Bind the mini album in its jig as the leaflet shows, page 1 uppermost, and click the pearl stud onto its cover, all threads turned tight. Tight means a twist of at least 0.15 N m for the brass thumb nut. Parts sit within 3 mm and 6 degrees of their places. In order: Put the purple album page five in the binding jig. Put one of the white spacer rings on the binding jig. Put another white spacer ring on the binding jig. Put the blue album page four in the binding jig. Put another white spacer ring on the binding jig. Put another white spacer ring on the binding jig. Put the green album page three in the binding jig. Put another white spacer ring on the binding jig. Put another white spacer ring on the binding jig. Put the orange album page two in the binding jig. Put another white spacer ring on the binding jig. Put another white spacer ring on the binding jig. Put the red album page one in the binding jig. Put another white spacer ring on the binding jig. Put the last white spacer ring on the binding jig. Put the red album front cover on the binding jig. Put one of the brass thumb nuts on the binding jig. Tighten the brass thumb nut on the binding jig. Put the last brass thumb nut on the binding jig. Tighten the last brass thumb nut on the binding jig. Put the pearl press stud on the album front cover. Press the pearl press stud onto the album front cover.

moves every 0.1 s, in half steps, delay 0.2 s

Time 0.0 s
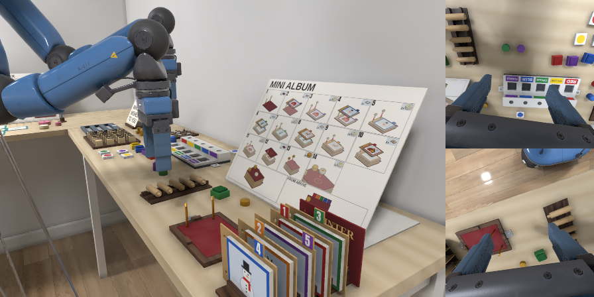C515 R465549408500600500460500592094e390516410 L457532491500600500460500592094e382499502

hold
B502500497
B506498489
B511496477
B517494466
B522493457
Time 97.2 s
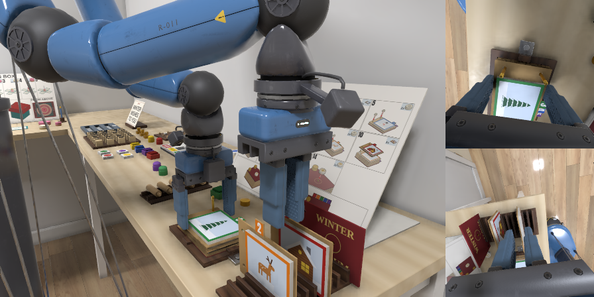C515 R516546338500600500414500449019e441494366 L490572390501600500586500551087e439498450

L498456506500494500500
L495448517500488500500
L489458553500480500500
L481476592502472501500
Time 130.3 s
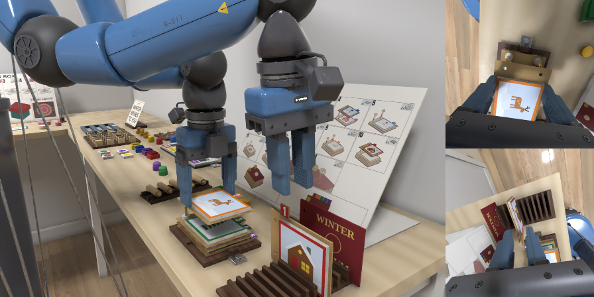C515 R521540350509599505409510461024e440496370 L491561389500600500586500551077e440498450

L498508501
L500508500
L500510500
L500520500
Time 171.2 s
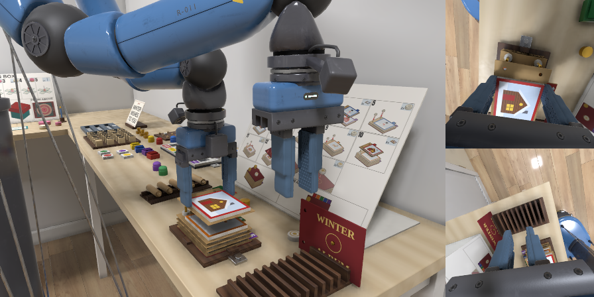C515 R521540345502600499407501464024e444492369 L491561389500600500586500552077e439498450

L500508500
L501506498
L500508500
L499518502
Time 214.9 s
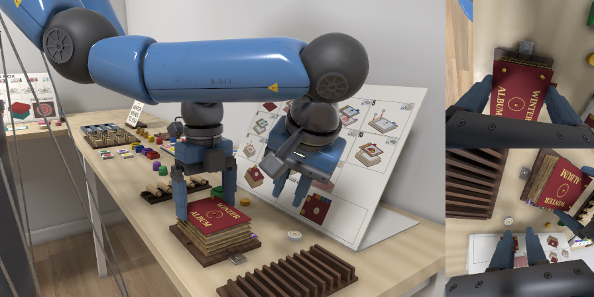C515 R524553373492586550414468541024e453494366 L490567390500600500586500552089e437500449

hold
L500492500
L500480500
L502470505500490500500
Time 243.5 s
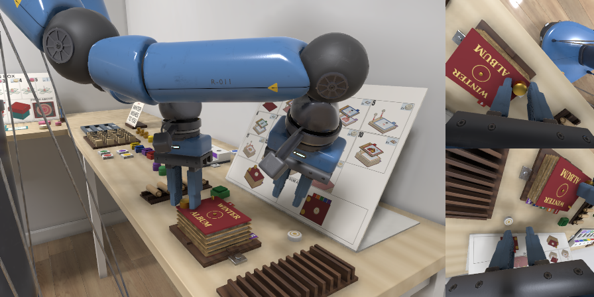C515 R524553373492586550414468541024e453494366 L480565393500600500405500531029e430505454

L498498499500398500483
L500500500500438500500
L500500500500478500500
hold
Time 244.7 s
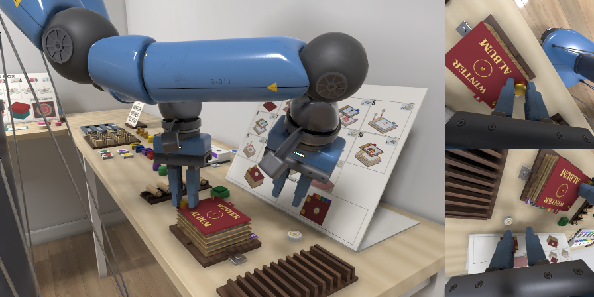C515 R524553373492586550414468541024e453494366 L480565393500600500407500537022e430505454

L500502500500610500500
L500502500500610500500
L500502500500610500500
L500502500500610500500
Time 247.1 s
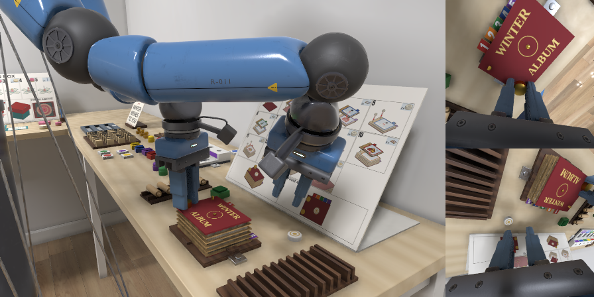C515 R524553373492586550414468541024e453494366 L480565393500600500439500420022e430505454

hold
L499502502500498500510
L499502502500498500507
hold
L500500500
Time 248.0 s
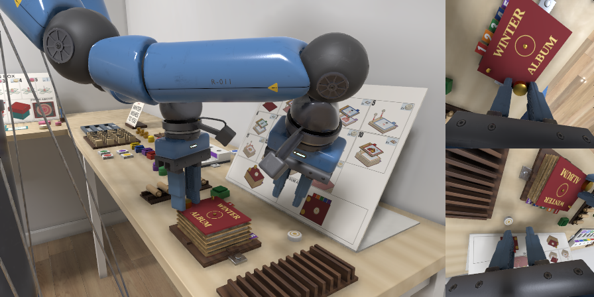C515 R524553373492586550414468541024e453494366 L480565393500600500442500419029e430505454

L500500500501394498500
L500500500500394500500
L500498500500396500500
L500498500500396500500
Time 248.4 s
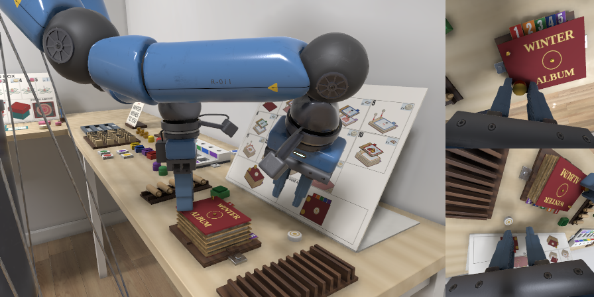C515 R524553373492586550414468541024e453494366 L480565393500600500515500401029e430506454

L500500500500394500500
L499500502500394500500
L500498500500396500500
L500498500500396500500
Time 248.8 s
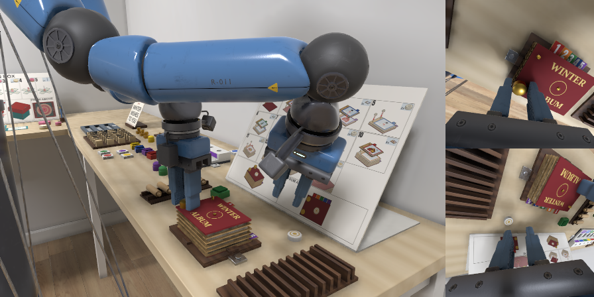C515 R524553373492586550414468541024e453494366 L480565393500600500582500442029e430505454

L500500500500394500500
L499500502500394500500
L500500500500394500500
L498500499500394500500
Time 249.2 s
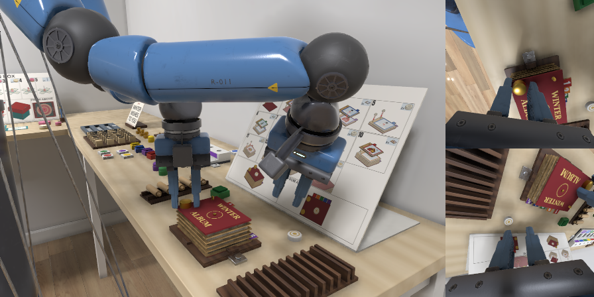C515 R524553373492586550414468541024e453494366 L480565393500600500598500519029e430505454

L498498499500402500484
L500498500500440500500
hold
hold
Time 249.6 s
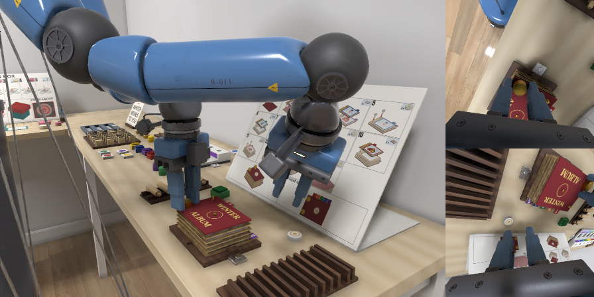C515 R524553373492586550414468541024e453494366 L480565393500600500560500580029e430505454

hold
hold
L499500502500508500500
L499500502500544500500
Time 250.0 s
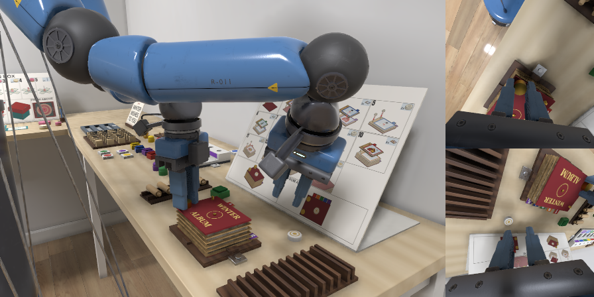C515 R524553373492586550414468541024e453494366 L480565393500600500557500582021e430505454

L500500500500584500500
L500500500500602500500
L500500500500606500500
L500500500500606500500
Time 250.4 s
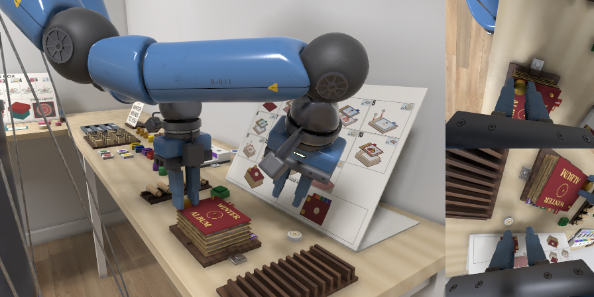C515 R524553373492586550414468541024e453494366 L480565393500600500586500551021e430505454

L500502500500604500500
L500502500500604500500
L500500500500606500500
L500500500500606500500
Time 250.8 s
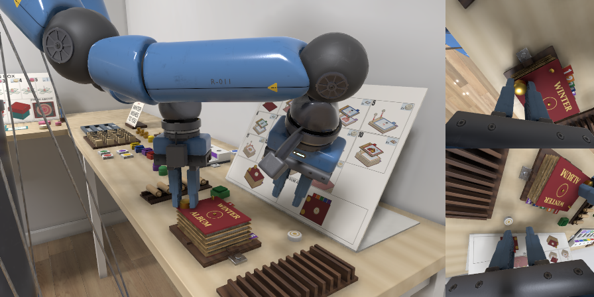C515 R524553373492586550414468541024e453494366 L480565393500600500596500473021e430505454

L500500500500606500500
L500500500500606500500
L498500499500606500500
L498500499500606500500
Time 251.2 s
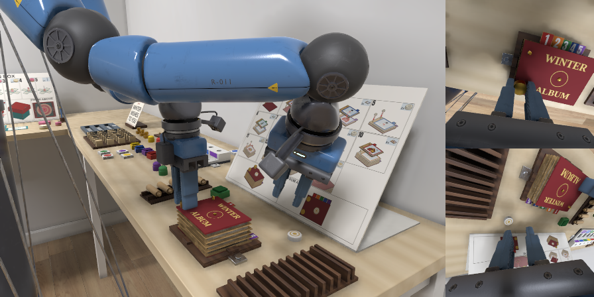C515 R524553373492586550414468541024e453494366 L480565393500600500547500412021e430506455

L500500500502608501500
L500500500502608501500
L498500499500600500500
L498500499500562500500
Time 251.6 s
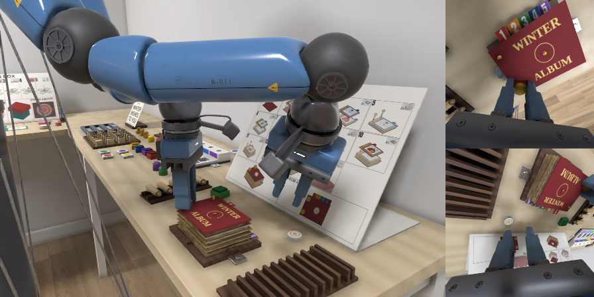C515 R524553373492586550414468541024e453494366 L481565393500600500470500405022e430506455

L499500497500522500500
hold
hold
L499500497498502499510
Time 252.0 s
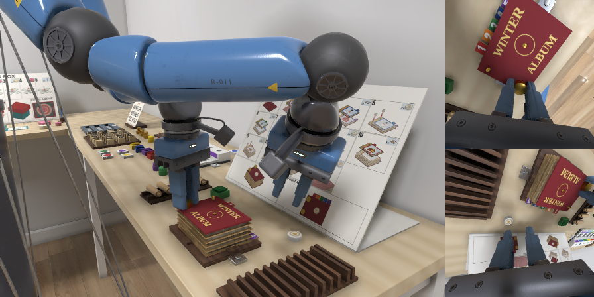C515 R524553373492586550414468541024e453494366 L480565393500600501437500422021e430505454

L499500497498502499509
hold
hold
L500494500499498502500
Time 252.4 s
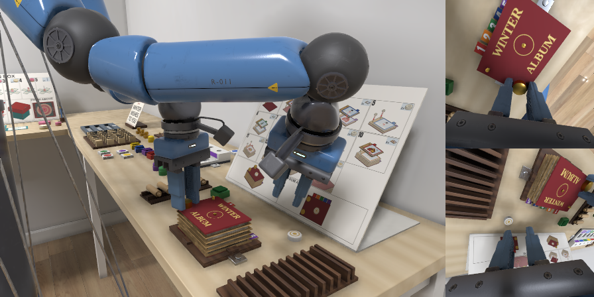C515 R524553373492586550414468541024e453494366 L480565393500600500436500423031e430506455

L501484503499494502500
L501478509499482502500
L501476518497462503500
L505480535497448503500
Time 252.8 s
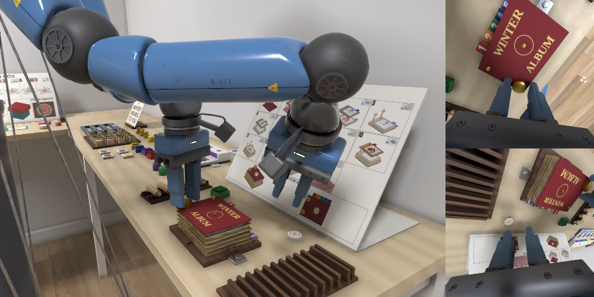C515 R524553373492586550414468541024e453494366 L480563393499600500439499421030e430506455

L508484553497444503500
L510488569496442505500
L511494581495440507500
L513496588496440505504
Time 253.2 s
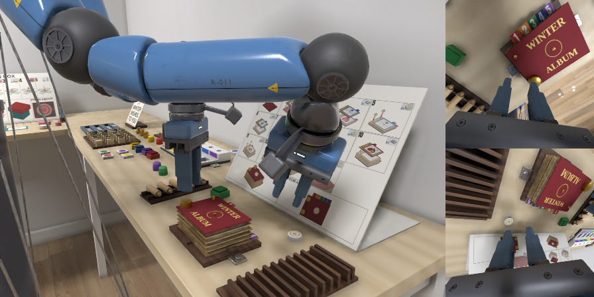C515 R524553373492586550414468541024e453494366 L482559402498600496474496404030e428508460

L513498588496442505500
L514498586496442505500
L514498584496442505500
L512498583496442505500
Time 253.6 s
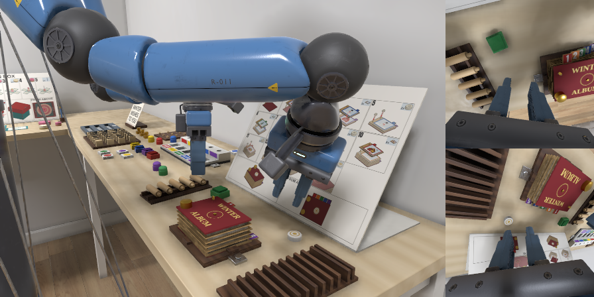C515 R524553373492586550414468541024e453494366 L485558421497599490520491402034e424513472

L513498582496442505500
L513498582496442505500
L515500582495442507500
L518502581493442506500
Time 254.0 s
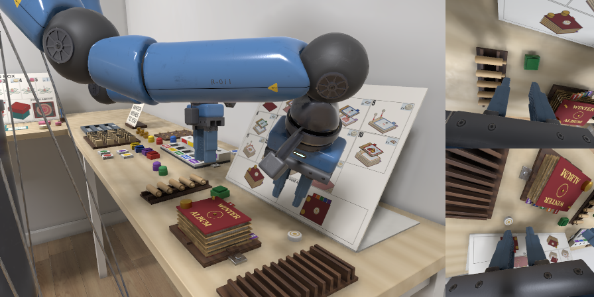C515 R524553373492586550414468541024e453494366 L488558440499599485561489422034e419516481

L520502580494442504500
L526502578494442504500
L531504576494442504500
L539506573494442504500
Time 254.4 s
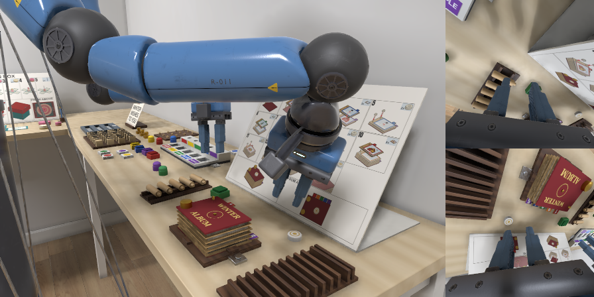C515 R524553373492586550414468541024e453494366 L492558458502598480590489457034e415517486

L545508567494442504500
L555510560492442503500
L562512554492442503500
L566514545490442502500
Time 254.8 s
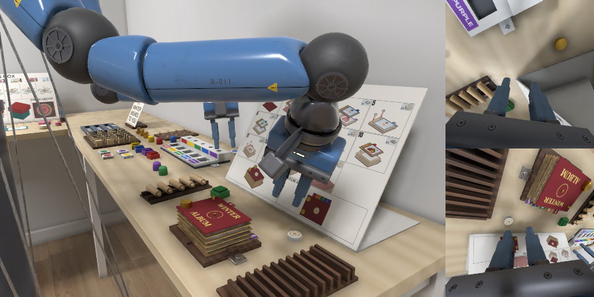C515 R524553373492586550414468541024e453494366 L501560474509597477600492502034e417517489

L567518537490442502500
L557522529490444502500
L542528518488446502500
L527528509491456501500
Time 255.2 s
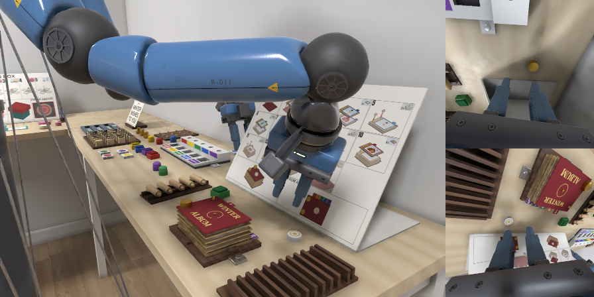C515 R524553373492586550414468541024e453494366 L516564483517595475589496545034e425515492

L511524505496474500500
L502516501498488499500
hold
hold
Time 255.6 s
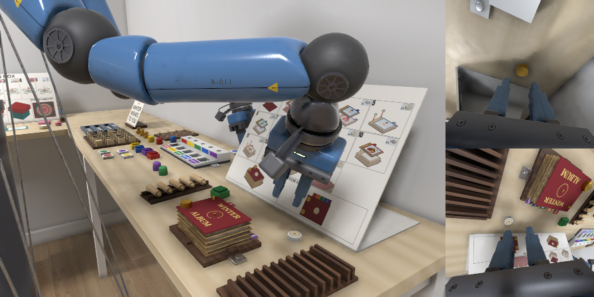C515 R524553373492586550414468541024e453494366 L521569485523594475573500568034e428514493

hold
L499508502
L501518503
L501522503
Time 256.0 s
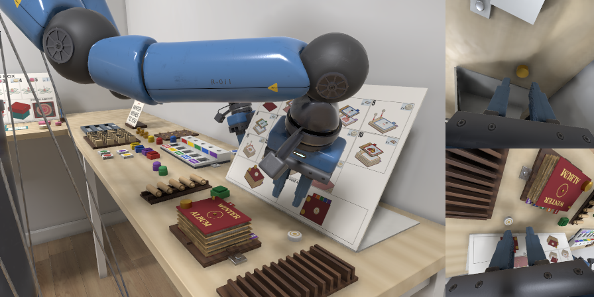C515 R524553373492586550414468541024e453494366 L521570485523594475573500569034e427514493

L500522500
L500520500
L500516500
L500510500
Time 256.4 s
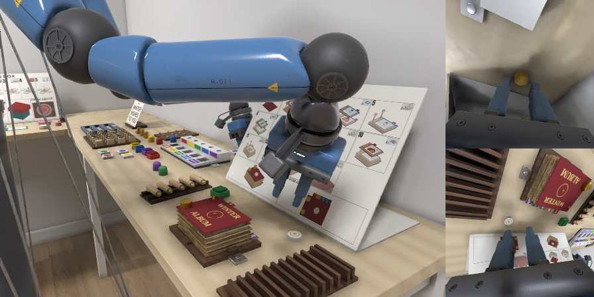C515 R524553373492586550414468541024e453494366 L521575485523594475573500569034e428514493

L500506500500500500479
hold
hold
hold
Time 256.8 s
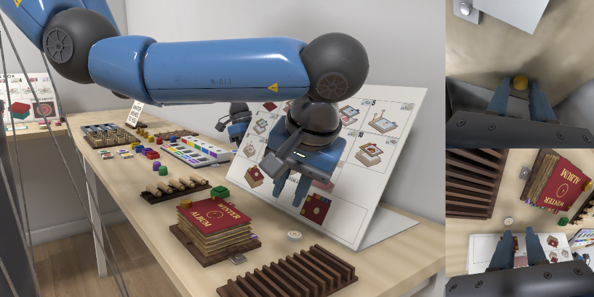C515 R524553373492586550414468541024e453494366 L521577485523594475573500569034e428514493

hold
hold
L498498499
L498486499
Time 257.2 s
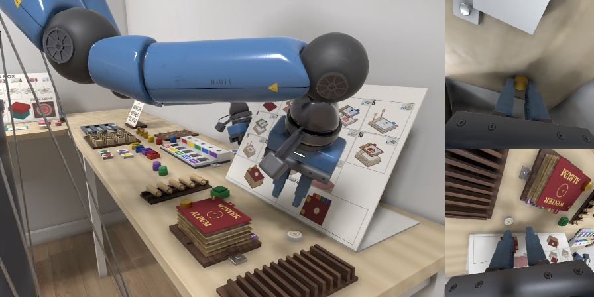C515 R524553373492586550414468541024e453494366 L521577485523594475573500569021e428514493

L498472499500496500500
L489446495501480503500
L472426488503464508500
L450434474504452510500
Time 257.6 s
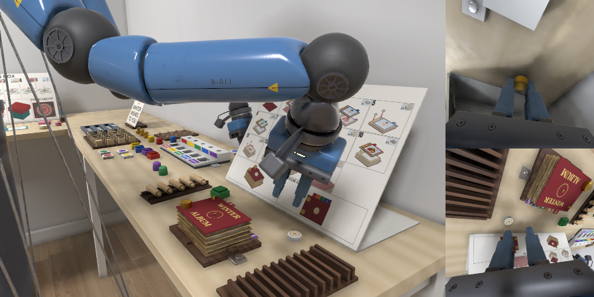C515 R524553373492586550414468541024e453494366 L521573485524594476570500571021e428514493

L433454459502446512500
L429472442502444510500
L435482433505444509500
L451488425503446508500
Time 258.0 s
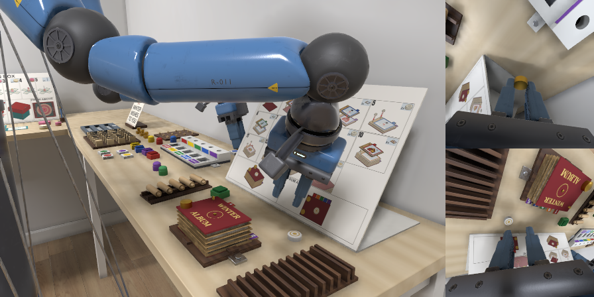C515 R524553373492586550414468541024e453494366 L509560478524596487539502592021e418516490

L467492419502444505500
L480494413502444505500
L488494410503444503500
L491496409504444502500
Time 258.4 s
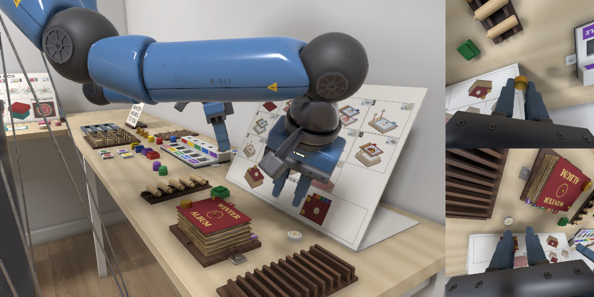C515 R524553373492586550414468541024e453494366 L499558461522598501497500600021e412517487

L491498409504444500500
L493498410503442497500
L491500409503442497500
L491500407504444495500
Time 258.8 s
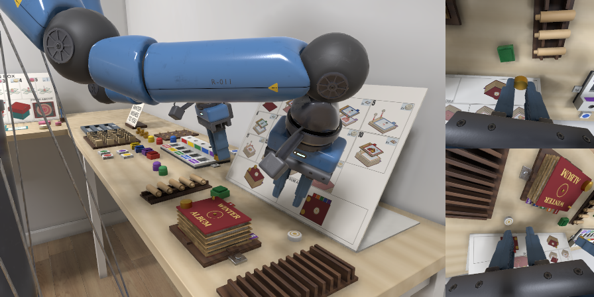C515 R524553373492586550414468541024e453494366 L497557441518597513456496590021e420515478

L490498405503444493500
L490498405503444493500
L491500409505444493500
L492502427505446493500
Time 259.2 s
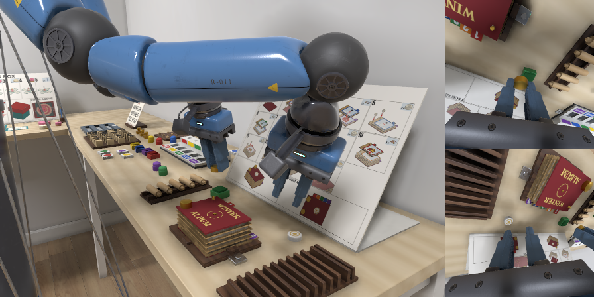C515 R524553373492586550414468541024e453494366 L495557420514596524422496562021e429509464

L494506448503450493500
L497508471502464494500
L498508490502478496500
L498504499499488497500
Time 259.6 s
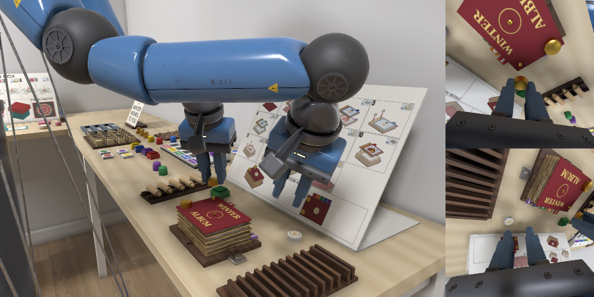C515 R524553373492586550414468541024e453494366 L494558405508594533404499528021e437499448

L500500500
L500500500500500500500
hold
hold
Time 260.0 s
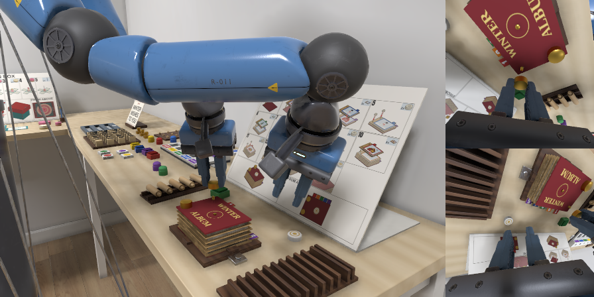C515 R524553373492586550414468541024e453494366 L494559405507594533402500520021e438497446

L499504493
L498508488
L498510488
L498510488
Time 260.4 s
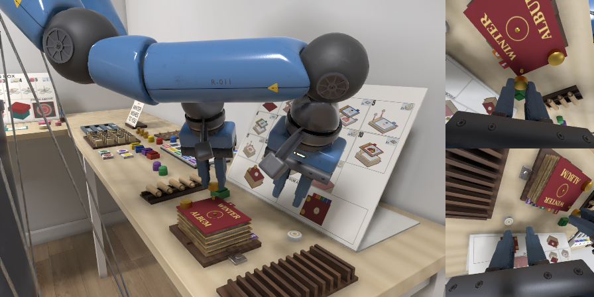C515 R524553373492586550414468541024e453494366 L494560404507594534402500520021e438497445

L499508493
L499508497
L500508500
L499506502
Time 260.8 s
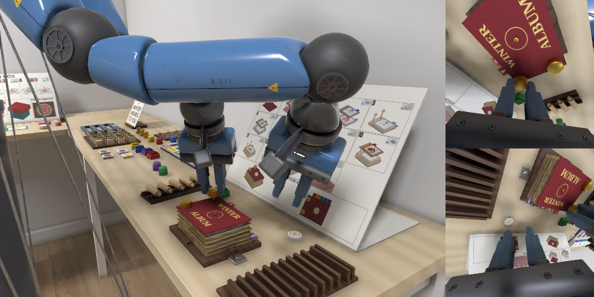C515 R524553373492586550414468541024e453494366 L494562402507594534402500520021e439495443

L499506502
L499508502
L499510502
hold
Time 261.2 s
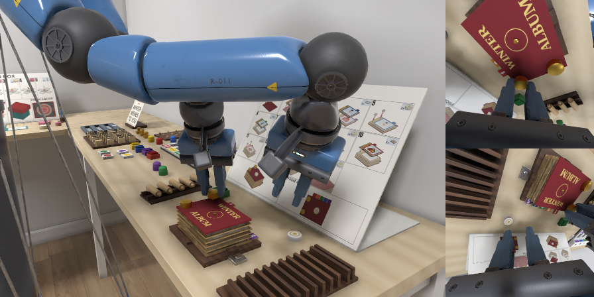C515 R524553373492586550414468541024e453494366 L494563402507594533402500520021e439494443

hold
L499504502
L499498502
L500496504
L500494504
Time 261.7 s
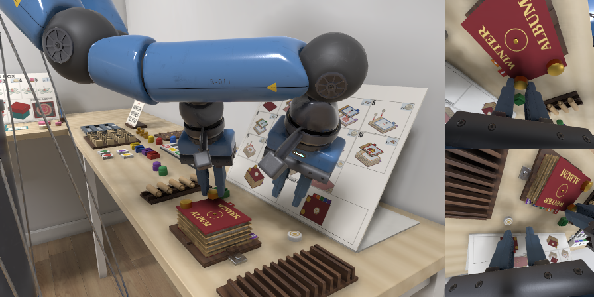C515 R524553373492586550414468541024e453494366 L493563402507594533402500520021e439494443

hold
hold
hold
hold
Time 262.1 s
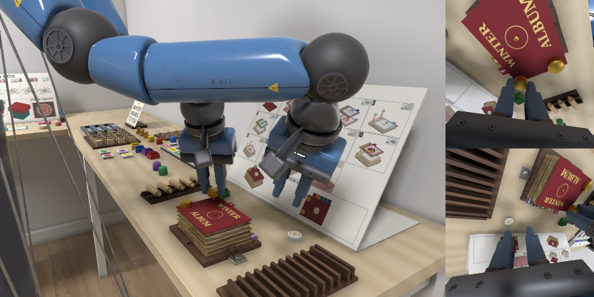C515 R524553373492586550414468541024e453494366 L494562402507594534402500520021e439495444

L500502500
hold
L498504499
L498506499
L500506500
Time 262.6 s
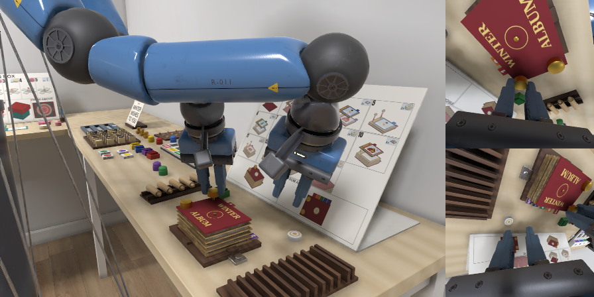C515 R524553373492586550414468541024e453494366 L494562402507594534402500520021e439495444

L500506500
hold
hold
L500502500500500500510
